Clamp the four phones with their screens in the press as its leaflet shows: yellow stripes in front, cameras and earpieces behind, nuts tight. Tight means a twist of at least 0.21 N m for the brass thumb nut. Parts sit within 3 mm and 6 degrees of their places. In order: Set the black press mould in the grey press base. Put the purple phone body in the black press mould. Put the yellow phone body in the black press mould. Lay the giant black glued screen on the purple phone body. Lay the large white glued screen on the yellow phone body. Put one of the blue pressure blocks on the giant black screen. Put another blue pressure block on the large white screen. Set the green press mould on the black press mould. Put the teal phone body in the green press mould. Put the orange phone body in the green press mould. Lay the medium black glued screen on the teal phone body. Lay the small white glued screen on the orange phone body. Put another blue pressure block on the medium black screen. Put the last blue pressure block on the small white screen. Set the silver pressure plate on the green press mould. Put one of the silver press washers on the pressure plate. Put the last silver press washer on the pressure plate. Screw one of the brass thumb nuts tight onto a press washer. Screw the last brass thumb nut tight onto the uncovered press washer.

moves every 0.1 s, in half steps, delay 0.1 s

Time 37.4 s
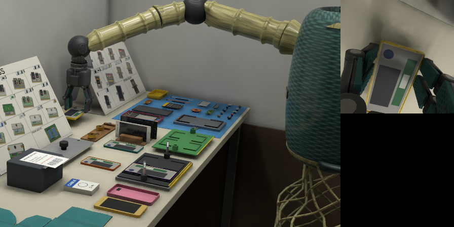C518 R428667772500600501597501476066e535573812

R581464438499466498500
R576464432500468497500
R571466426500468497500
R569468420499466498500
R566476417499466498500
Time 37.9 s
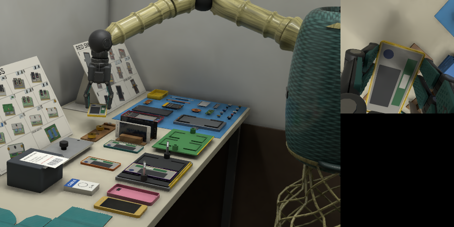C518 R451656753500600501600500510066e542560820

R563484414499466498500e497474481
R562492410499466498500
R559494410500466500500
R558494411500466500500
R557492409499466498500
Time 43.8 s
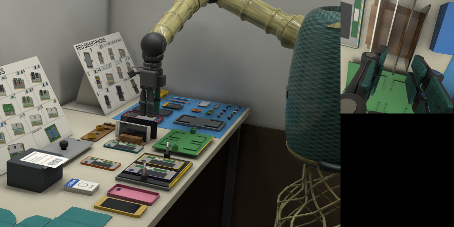C518 R497652728499600500536500593040e550553827

R498526501
R500526500
R499520498
R502516499
R502514499
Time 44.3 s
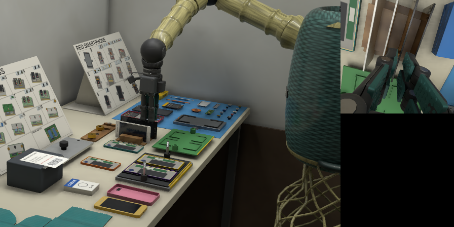C518 R497658728499600500535500594012e549555827

R500508500
hold
R500500500500498500488
hold
hold
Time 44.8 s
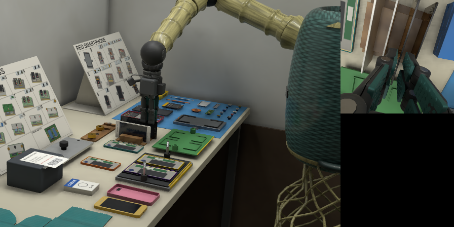C518 R497659728499600500535500594008e548556827

hold
hold
hold
R502472499
R500442497
R502420487498500501500
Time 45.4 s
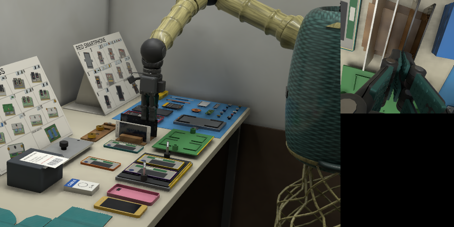C518 R497655728499600500535500594002e549555827

R505412475496500501500
R508430451491500502500
R513456426485500505500
R516484408481500506500
R518498398480500507500
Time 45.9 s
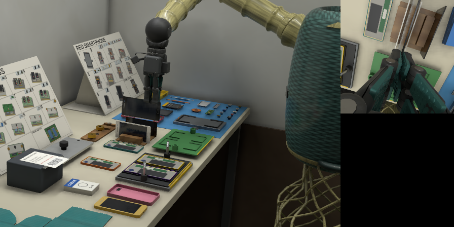C518 R499638715496600492534509593002e551546825

R518506395480500507500
R520506394478500508500
R520510394478500508500
R520514394478500508500
R518522395478500508500
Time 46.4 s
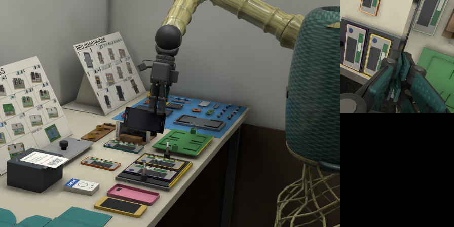C518 R504640686489596474533529590002e543549813

R518528398480500507500
R519534399480500507500
R518536401478500508500
R519536402480500507500
R519534405480500507500e469544442
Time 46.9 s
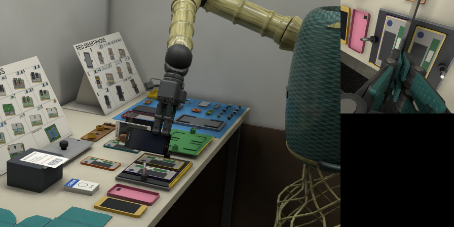C518 R509648658483588456531547583002e533555797

R513526423484500506500
R508518448488500505500
R505510472
R504506489496500501500
R502502496
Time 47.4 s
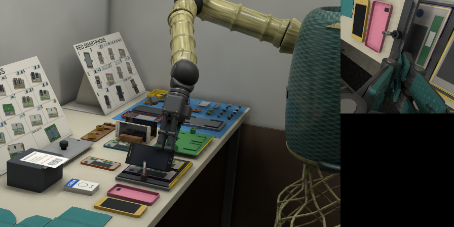C518 R512653643479583447529556577002e528562785

hold
hold
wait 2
R500514497
R500526497
R499524498
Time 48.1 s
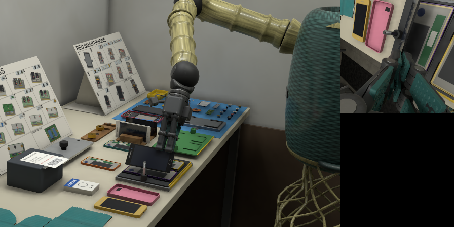C518 R512655642479582447528557577002e527564785

R498516501
R503506500
R506500498
R503500497500498500500
R497500500500498500510
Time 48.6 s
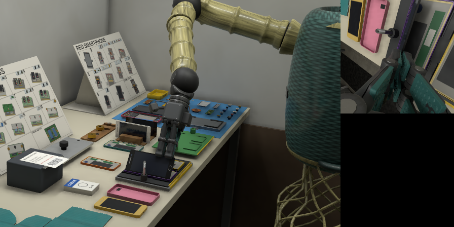C518 R512658642479582447529557577002e527566784

R497500500500500500508
hold
hold
R501500502
R504506507
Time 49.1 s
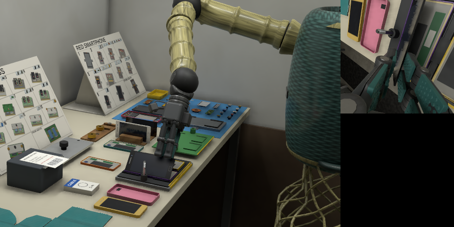C518 R512658642479582447528557577014e527566784

R505512512
R505518515
R505520512
R503522510e498522510
R502522509
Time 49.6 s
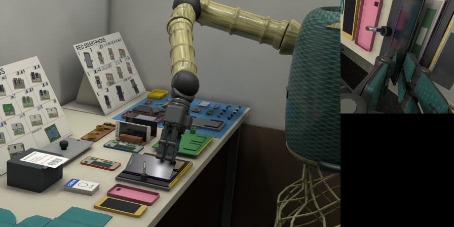C518 R513662645479582447528557577014e527568786

R502520506
R501518504
R504514507
R503512510
R503508510
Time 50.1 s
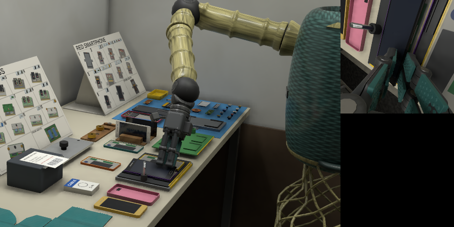C518 R513667647479582447528557577014e526573788

R504506507
hold
hold
hold
R501472502
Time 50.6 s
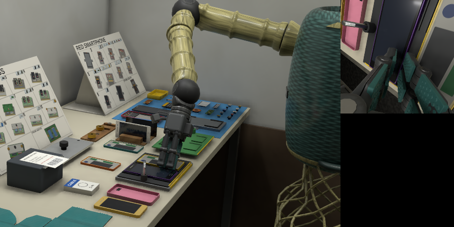C518 R514669649479582447528557577014e526574789

R500444503502500499526e511454509
R496428517504500499500e517440514
R487428534509500498500e524432525
R478444564516500494500e528436536
R472464587522500492500e531450545
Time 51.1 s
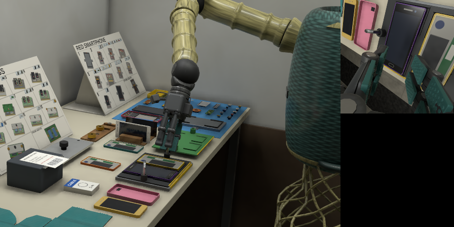C518 R512653655481585451529553580040e530561793

R467480600523500490500
R465494604526500491500
R465504604528500489500
R465508604528502489500
R464510605528502489500
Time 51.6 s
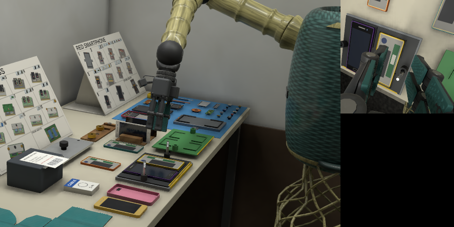C518 R504650682489595471533531589040e538552806

R466512605528500489500
R466514605526500491500
R467514600526500491500
R472510582523502493500
R480506557517502496500
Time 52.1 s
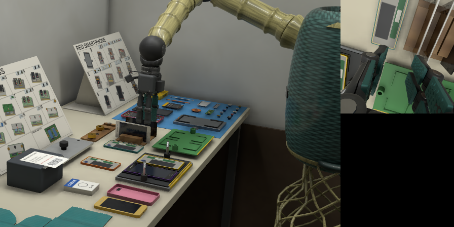C518 R495653710498600494535506593040e542550814

R490504532
R496504514504500499500
hold
hold
hold
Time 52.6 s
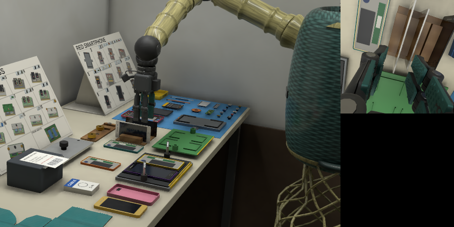C518 R493653716500600500536500593040e543549815

hold
hold
R500512500501498502472
R500524500
R500526500500498500500
R500520500
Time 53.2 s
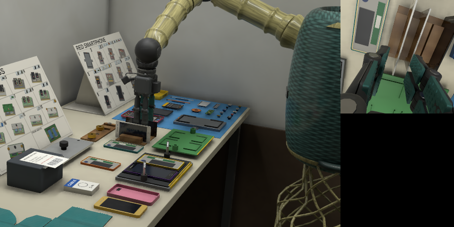C518 R493656716499600501535500594026e543551814

R500516500
R500514500
R500508500
hold
R502500499500500500488
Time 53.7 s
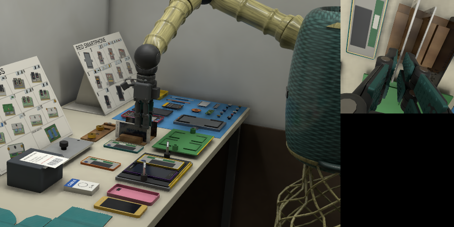C518 R492660717499600501535500594012e541553814

hold
R500500500
hold
hold
hold
R500472500
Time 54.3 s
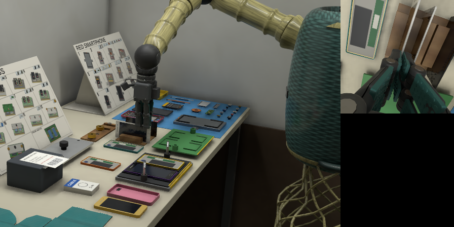C518 R493660717499600501535500594002e541553814

R500444497
R507438489498500501500
R513448475494500502500
R525462449485500505500
R537472423475500508500
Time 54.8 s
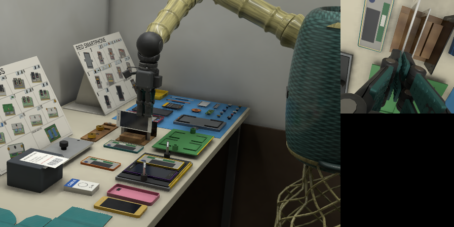C518 R494649714498600498535502594002e544547815

R544476410472500511500
R546474406471500509500
R547476404469500510500
R547482410469500510500
R542502417474498509500
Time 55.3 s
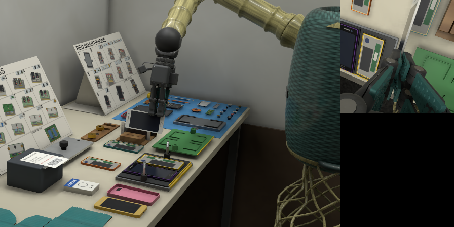C518 R505642690489596474533528590002e544546813

R537528423475498508500
R536548425475500508500
R537556426475500508500e467552470
R533546440480500507500
R523534456485500505500
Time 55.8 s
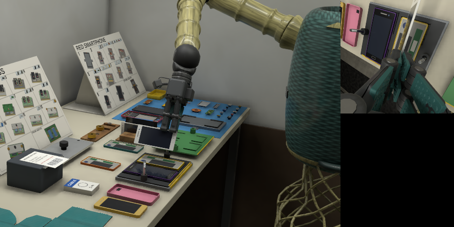C518 R516649669481586453529550581002e537554806

R513518475491500502500
R507508489496500501500
R503502497
hold
hold
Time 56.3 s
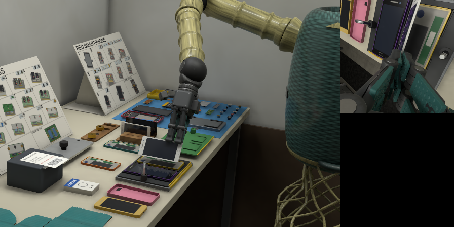C518 R519654662479582447528557577002e534560803

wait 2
R500514497
R499526496
R497524497
R498516501
R501508502
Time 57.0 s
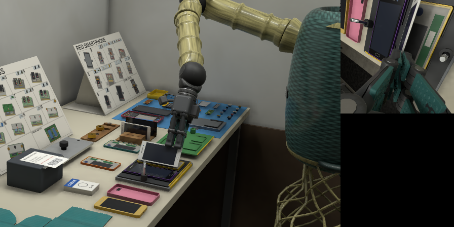C518 R519658662480582447528557577002e533563802

R504502499
R502500499
R498500501500500500510
R498500501500500500508
hold
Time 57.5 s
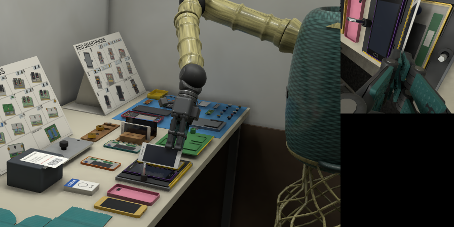C518 R519659662479582447528557577002e533564802

hold
R500500500
R502506506
R503512510
R505516512
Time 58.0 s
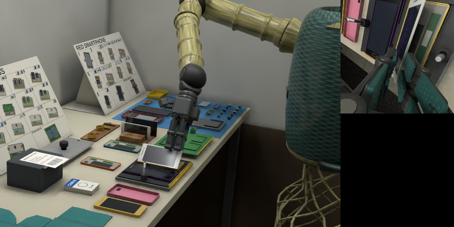C518 R519660663479582447528557577014e533564803

R505518512
R505520509
R504520507
R502518506e498522504
R501516504
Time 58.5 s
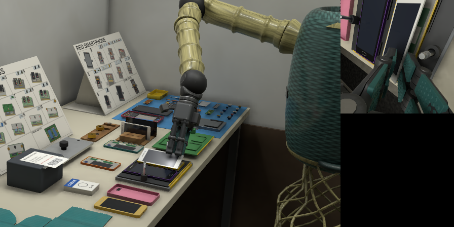C518 R520666666479582447528557577014e533568805

R502514506
R504510507
R503508510
R503506510
hold
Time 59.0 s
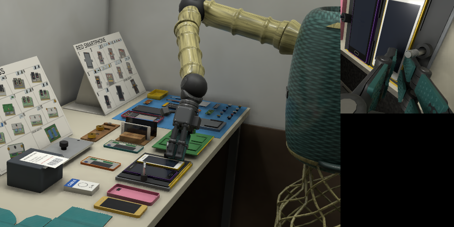C518 R521669668479582447528557577014e533571807

hold
hold
hold
R500474500
R500444500500500500540
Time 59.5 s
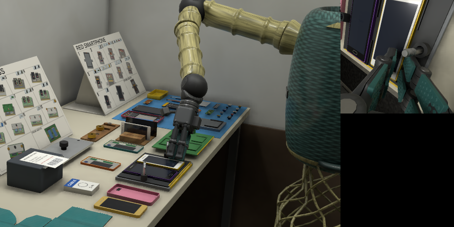C518 R521669668479582447528557577014e533572808

R501418502500500500540e521436509
R500408506502500499540e526430512
R493420522504500499523
R485442541509498498500
R477472565512498495500
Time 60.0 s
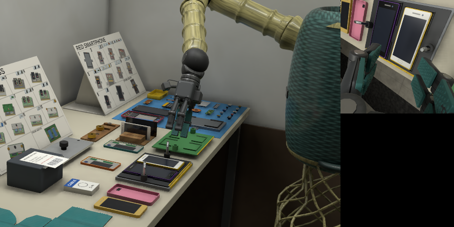C518 R520647672480584449528555579060e539554811

R468496585516498494500e534484549
R466510595520496493500e531498552
R467514597520496493500
R467514597520496493500
R465514598522496495500
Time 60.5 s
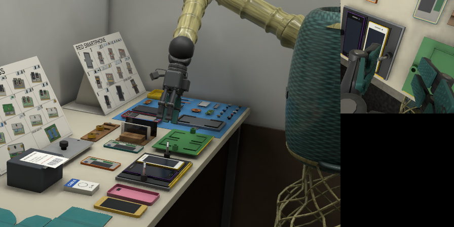C518 R512647696486592462529540587060e549549824

R467516600522498495500
R465516601522498495500
R465516598522496495500
R465516598522496495500
R465516598520498493500
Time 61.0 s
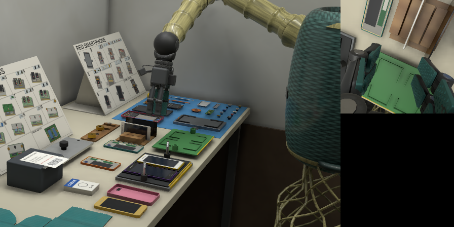C518 R503651724493598480527521594060e556550834

R465516598522498495500
R467522597522498495500
R469528590519496494500
R475534569516496497500
R484534546511498498500
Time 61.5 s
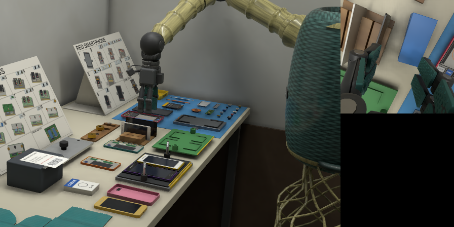C518 R494657750499600496525504597060e561551840

R493522522507500499500
hold
hold
hold
R500516500500500500494
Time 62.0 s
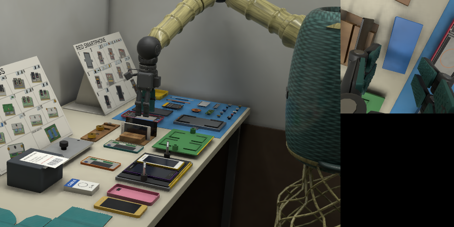C518 R493660754499600501525500597060e560553840

R500528500
R500530500
R502522499
R502518499
R502514499
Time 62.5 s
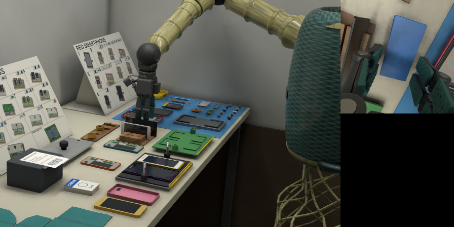C518 R493666754500600500525500597054e558555839

R500508500
hold
R502498499500500500484
hold
hold
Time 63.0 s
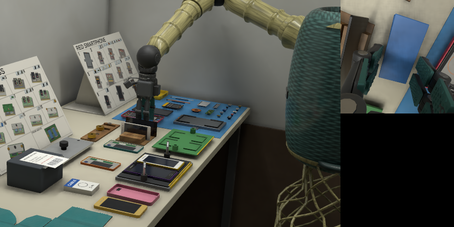C518 R493668754499600501525500597049e558556839

R500500500
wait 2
R499476493
R501450483
R505432466501502502500
R508430448
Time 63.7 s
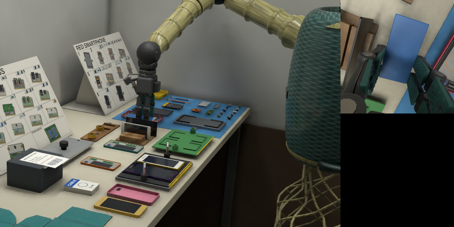C518 R493665753499600500525500597045e559554839

R510452426
R511478409499502498500
R512494400
R511498399500502500500
R513500399500504500500
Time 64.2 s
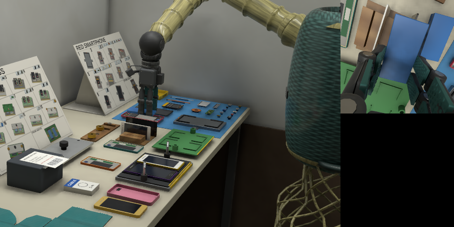C518 R496652732499600501527500596045e552546826

R513500399
R513500399
R513502399500502500500
R513502399500504500500
R513500399
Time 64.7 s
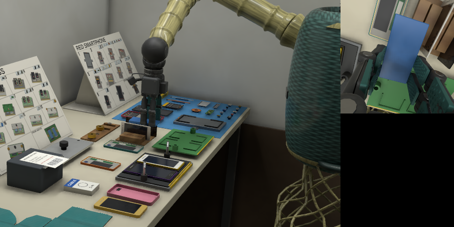C518 R499652703499600501529499596045e540544803

R515500398497502500500
R512500397498502501500
R513502399498502501500
R513506399498504501500
R513516402
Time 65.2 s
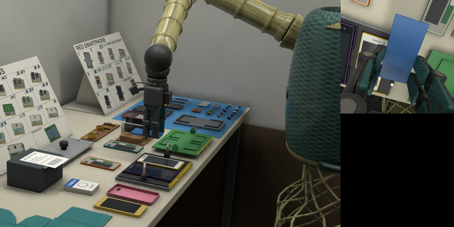C518 R503653675499600501531499595045e532545779

R515524403500502500500
R513530405
R511530409498502501500e490522414
R510526426e494518429
R505518448
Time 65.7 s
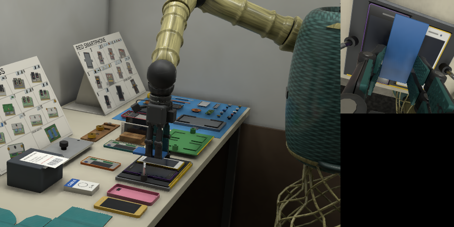C518 R506660648500600501534499594045e528551754

R502508475
hold
hold
hold
R502500499
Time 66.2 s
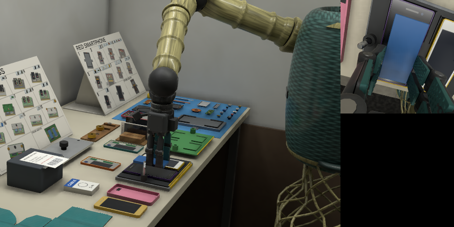C518 R507662641499600501534500594045e527553747

R502508499
R500518500500502500500
R498522501
R500520500
R500514500
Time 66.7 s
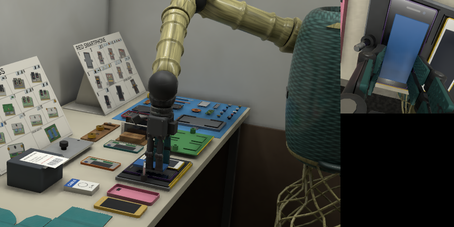C518 R507665641499600501535500594045e527555746

R500512500
R500508500500500500510
R500504500500500500508
hold
hold
